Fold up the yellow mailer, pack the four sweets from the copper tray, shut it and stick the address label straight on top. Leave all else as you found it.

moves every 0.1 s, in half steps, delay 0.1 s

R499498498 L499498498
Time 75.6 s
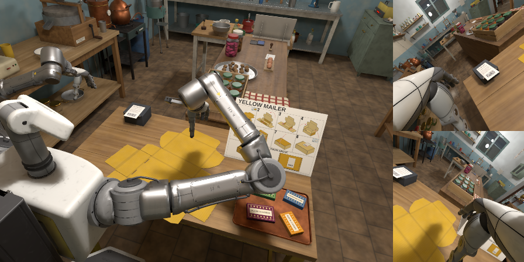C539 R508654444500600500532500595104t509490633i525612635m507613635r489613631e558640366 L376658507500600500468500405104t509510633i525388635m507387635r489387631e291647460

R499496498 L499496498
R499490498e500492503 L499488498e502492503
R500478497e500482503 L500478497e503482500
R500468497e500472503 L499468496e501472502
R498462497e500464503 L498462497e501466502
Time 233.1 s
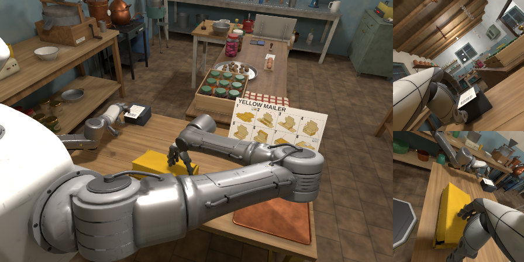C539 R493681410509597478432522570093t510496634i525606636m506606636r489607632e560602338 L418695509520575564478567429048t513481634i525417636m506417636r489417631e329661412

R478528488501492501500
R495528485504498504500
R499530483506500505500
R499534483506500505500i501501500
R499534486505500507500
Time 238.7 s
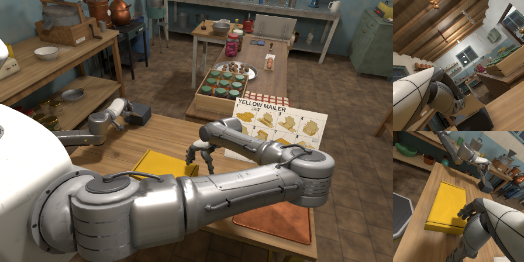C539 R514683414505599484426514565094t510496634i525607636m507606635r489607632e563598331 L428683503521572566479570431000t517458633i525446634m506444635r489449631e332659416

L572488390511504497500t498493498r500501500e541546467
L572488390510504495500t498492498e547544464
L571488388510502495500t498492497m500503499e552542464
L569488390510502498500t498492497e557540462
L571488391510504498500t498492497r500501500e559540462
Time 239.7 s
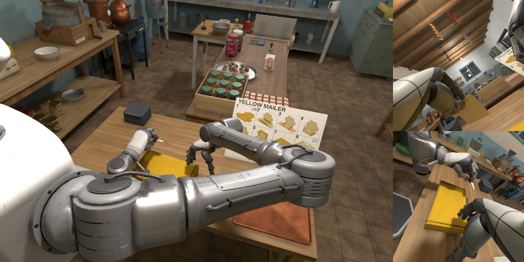C539 R514683414505599484426514565094t510496634i525607636m507606635r489607632e563598332 L467676444529557577480582447000t517459633i525447634m506445635r489450631e359681394

L547526410t497492498e548516457
L528558428t497492497e527512459
L508564450496502502500t497491497e507510466
L493554466492502503500t496492497m500504498e493508475
L486546471489500503500t496492497e489506476
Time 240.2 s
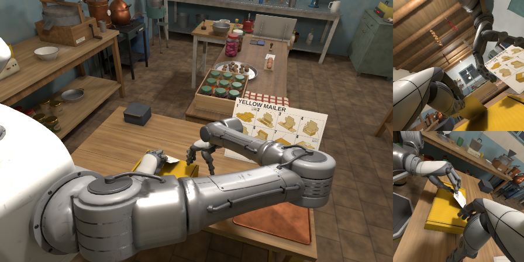C539 R514683414505599484426514565094t510496634i525607636m507606635r489607632e562598332 L477687424530556578480583448000t517458633i525446634m506445635r489450631e370685382

L485538469490500502500t496492497
L488534472493500502500t496491497m500503499
L488528478t496491497
L492516488t496491497i499505499
Lt496491497r500501499
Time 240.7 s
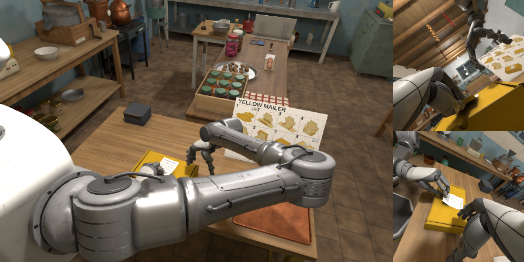C539 R514683414505599484426514565094t510496634i525607636m507606635r489607632e562598332 L474697416529560574479580443000t517459634i525446634m507445635r489450631e367687376

Lt496491497
L497498497t496490497
Lt496490497
Lt495489497
R496498499 Lt495489496i499505498
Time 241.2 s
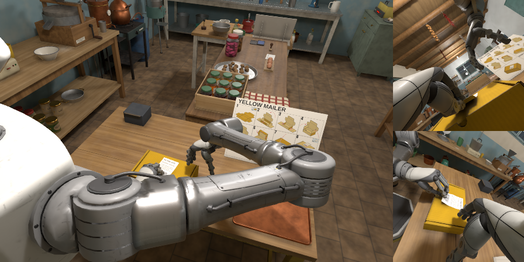C539 R514683414505599484426514565094t510496634i525607636m507606635r489607632e562598332 L473697416529561574479580443000t517460634i525447635m507445635r488449631e367687376

R496496499 Lt495489496
R496496499 Lt495489496i498506498m499504499
R496498499 Lt495489496
Lt495489496
Lt495489496m500503498r500502499
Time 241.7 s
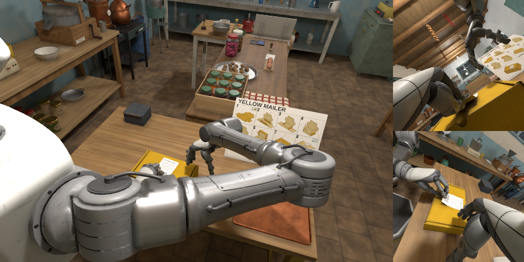C539 R514683414505599484426514565094t510496634i525607636m507606635r489607632e562598332 L473697416529561574479580443000t517460634i524447635m506446636r488449631e367687376

R485502508500494500500 Lt495488496
R458510521500482500500 L499498499500498500500t495488496i499505498
R432518538500472500500e466522572 L497500500500496500500t495488496
R414526552500464500500e451526591 L497500500500494500500t495488496
R416532550500464500500 Lt495488496
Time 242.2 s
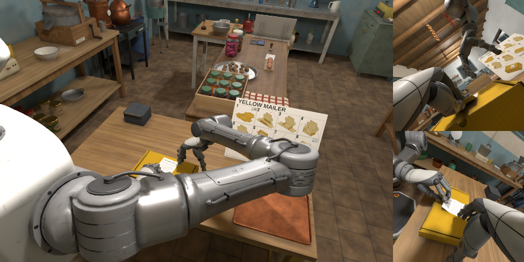C539 R504686420507599485416514553094t510496634i525607636m507606635r489607632e559601340 L473697416527560575480580443000t517460634i524448635m506446635r488450631e367687375

R432536538501470499500 Lt495488496
R456536522501482499500 Lt495488496
R479536508 L499498499t495488496i499504498
R494530500 Lt495488496
R500524497501500501500 Lt495488496
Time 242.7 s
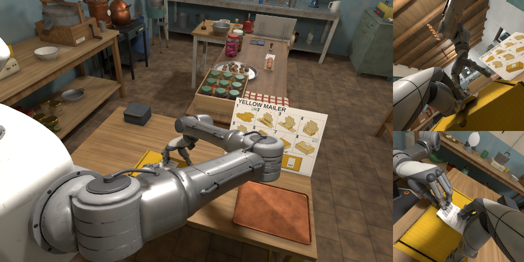C539 R491696428510599486408515536094t510496634i525607636m507606635r489607632e547610356 L473697416526561575480580443000t517460634i524447635m506446635r488450631e368687375

R500518497 Lt495489496
Lt495489496m500503499
Lt495489496
Lt495489496r501503499
Rm499503502 Lt495489496
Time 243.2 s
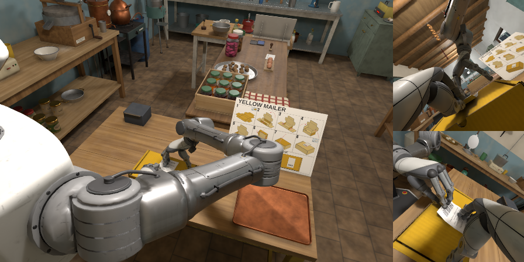C539 R491698428508599488407511536093t510496634i525606636m507605634r489607632e547613356 L473697416526560575480580443000t517460634i525447635m507446636r488450631e368687375

Lt495489496
Ri500500499m498503502 Lt495489496
Lt495489496
Rm498504502 Lt495489496
Rm498505502 L496500502t495489496
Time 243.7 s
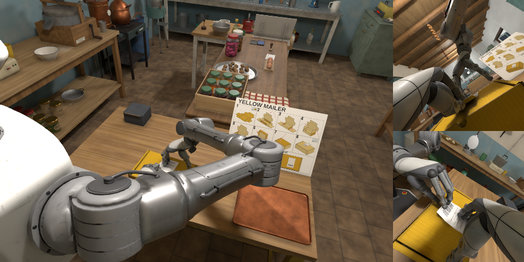C539 R491698428507599488407511536092t510496634i525606635m507604635r489607632e547613355 L473697416526560575480580443000t517460634i525447635m507446636r489450631e368687375

Ri500500501 Lt495489496
Lt495489496
Rm498506501 Lt495489496
Lt495489497
Lt496491497i499503499m500502499r500502499
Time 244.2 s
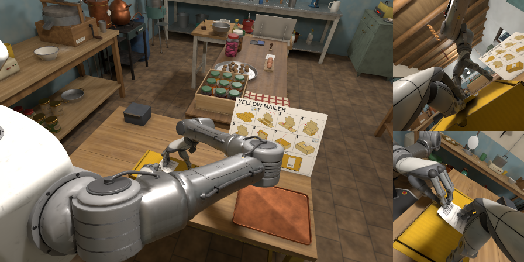C539 R491698428507599489407511536093t510496634i525606636m507605635r489607632e547613355 L473697416527560575480580443000t517460634i525447635m507446636r489450631e368687375

Rm498506501 Lt499497499i500501500m500501500r500501500
L499498504t500501500i500499500m500499500r500499500
Rm498507501
L499498504t500501500i500499500m500499500r500499500
Li500498500m500498500r500498500
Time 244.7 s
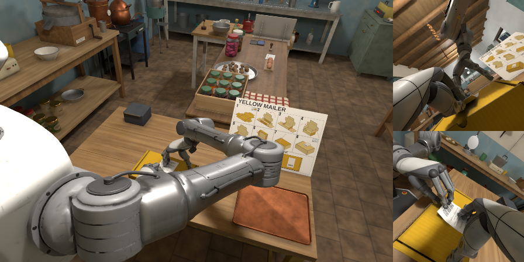C539 R491698428507599489407511536093t510496634i525606636m507605635r489607632e547613355 L473697416526561575480580443000t517461634i525446635m507445636r489449631e368687375

L499498504t500503500i500497500m500496500r500496500
Rm497508501 Lt499508500i500491500m500492500r500490500
Lt498513500i500487501m500488500r500486500
Lt498514500i500488501m500489500r500485500
Lt498511499i500492500
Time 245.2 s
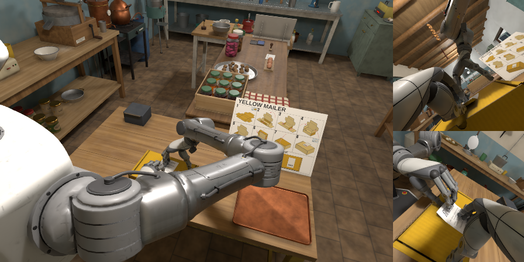C539 R491698428507599489407511536093t510496634i525606636m507605635r489607632e547613355 L474697417526561575480580443020t515470634i525435636m507434635r489436631e368687375

Lt499508499
Rm497508501 L493498493
Rm497509501 L491496489
L491494483t499506501
L491494481
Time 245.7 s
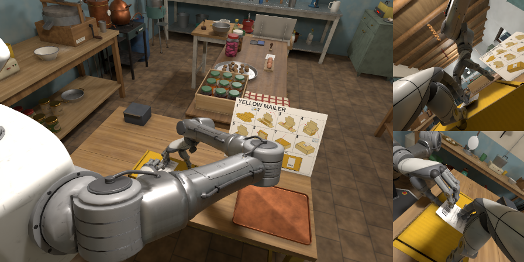C539 R491698428507599488407511535094t510496634i525606636m507607635r489607632e547613355 L473696417526560575481580443029t515475633i525429635m507429636r489429631e368687375

L491494478t499504501
Rm496506501 L491496481t500502501
Rm497505501 L492496479t500498501
L489494474t501495500
Rm497504501 L489494479t501494500
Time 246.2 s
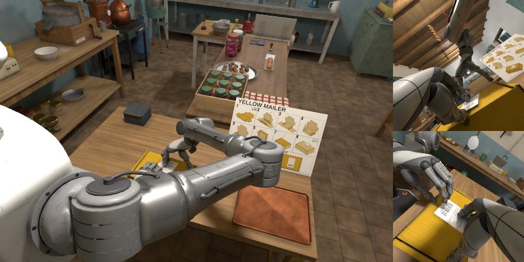C539 R491698428507599489407511535095t510496634i525606636m507608635r489607632e547613355 L471695411526560575480580443032t514477635i525429635m507429636r489429631e366688372

Lt501495500
Rm497503501 Lt501496500
hold
Rm497503501 Lt500498500
Rm497502501
R500510500494502489500 L486496509493500502500
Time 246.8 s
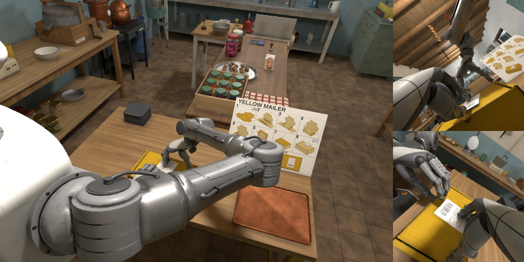C539 R491698428507599489407511535094t510496634i525606636m507608635r489607632e547613355 L470694409526560575480580443025t515470634i525429635m507429636r489429631e366688370

R497504503491502478500 L452484540475502509500e454496515
R493498505486502468500m497501502 L422482567462504514500e426490524
R492496509484502464500 L421504574465506511500e423484530
R489496506486502468500m496500502 L437528565476504508500e437484529
R480502495492502479500 L467530535
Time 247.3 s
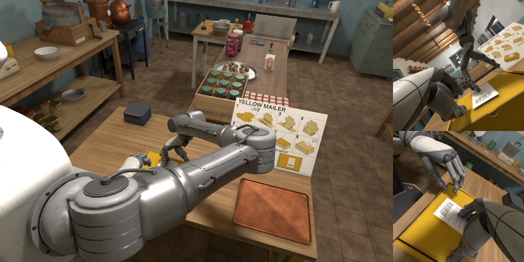C539 R490696429520597483409525534094t510496634i525606636m507608635r489607632e543607363 L459693418523576561473565429024t515470634i525429635m507429636r489429631e352686375

R471506484 L493520507
R476506470e496496504 L501508499
R481506458m499510500e503492500
R484506455i501501499m499510499e509500490 Lt499505501
R485506454m501510499e509504490
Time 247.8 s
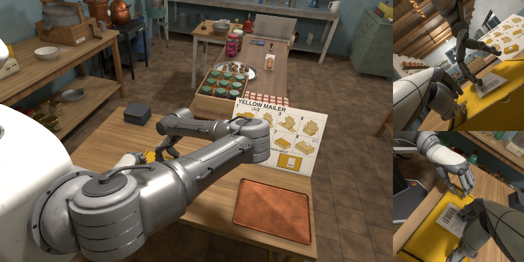C539 R484695425531593480413536534091t510496634i525606636m502602636r488607631e541604366 L453698425522581555471559425020t516466634i525429635m507429636r489429631e347684376

R485508454m502510499 Lt499506501
R490504458m503508499 Lt499507501
R507504469m503509499 Lt499508501
R525506476m503507500
R535506480m504503501 Lt498509502
